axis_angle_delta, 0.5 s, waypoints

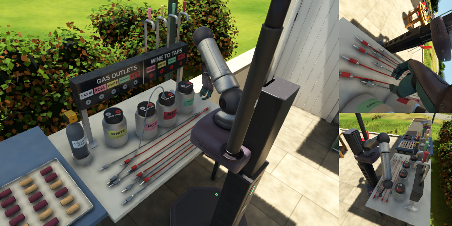R 399 -277 172, 22 29 -93, -94 31 -13, 19, tips 15 29 124, 24 64 125, 7 64 125, -10 40 66, -21 39 59. Base. Camera -287 766 993, 53 -57 -62, -70 -71 5

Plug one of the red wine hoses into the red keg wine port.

position: 1.5 -8.9 -11.4; rotation: -0.82 -0.02 0.57 27.6; gripper: 2.0; thumb: 0.0 0.0 0.0; index: 0.0 0.1 0.0; middle: 0.0 0.0 0.0; ring: 0.0 -0.1 -0.1; little: 0.0 0.0 0.0
base: 0.0 0.0 0.0
